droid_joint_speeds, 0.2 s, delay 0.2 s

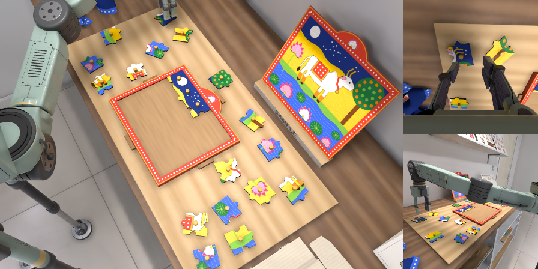R joints -60 101 87 50 83 100 8, 775 379 900, -1 -2 -100, 3 -100 2, 50. Torso joints 593. Base. Camera 406 -505 1764, 24 41 -88, 87 -50 0

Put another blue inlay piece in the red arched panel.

[0.02, 0.00, 0.01, -0.05, 0.00, 0.00, 0.04, 0.58, 0.000, 0.000, 0.000, 0.00]
